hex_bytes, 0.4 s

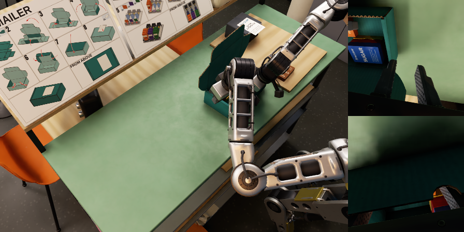R 293 904 781, -28 93 25, -67 0 -74, 90. L 153 774 637, -14 94 31, -83 6 -56, 30. Base. Camera 925, 0 81 59, 100 0 0

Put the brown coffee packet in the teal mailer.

6DA7EE5228008008002F5800800800800800800BA2800800800
